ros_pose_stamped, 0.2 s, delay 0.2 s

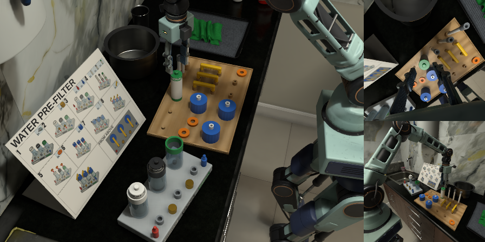R 567 -145 173, 0 -1 -100, -57 -82 1, 54. Base. Camera 370 883 1082, 11 -65 -75, -98 -17 0
pose: {position: {x: 0.5669, y: -0.1451, z: 0.1726}, orientation: {x: 0.954, y: -0.300, z: 0.004, w: 0.005}}
gripper: {position: 0.0544}
base: {forward: 0.0000, left: 0.0000, turn_left: 0.000}

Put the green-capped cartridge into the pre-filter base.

pose: {position: {x: 0.5681, y: -0.1456, z: 0.1415}, orientation: {x: 0.954, y: -0.301, z: 0.003, w: 0.005}}
